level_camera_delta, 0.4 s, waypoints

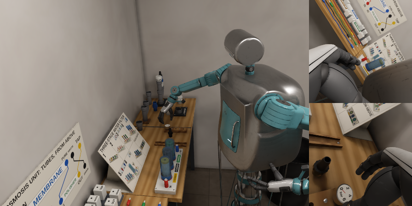R 5 925 1665, 0 100 0, -88 0 -48, 57, tips 15 11 125, 24 83 126, 7 83 125. L 390 799 912, -39 -3 92, 87 -34 36, 96, tips 15 12 123, 21 -106 124, 4 -106 125. Base. Camera 1017, -4 42 91, 100 9 0

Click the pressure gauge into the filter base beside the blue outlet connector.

R500516501500500500494t500508499i500496499m500496499 L500500500t500500500 B500500500
